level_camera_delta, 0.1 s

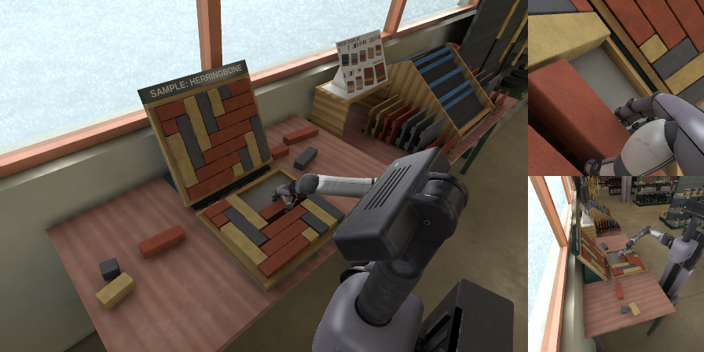R 114 879 828, -1 100 0, -67 -1 74, 47, tips 13 8 105, 18 68 106, 4 68 106, -12 68 102. Base. Camera 1720, 4 66 75, 100 -6 0

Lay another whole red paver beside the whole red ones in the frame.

R501501500499500499507t500496500i500506500m500505500r500505500 B500500500
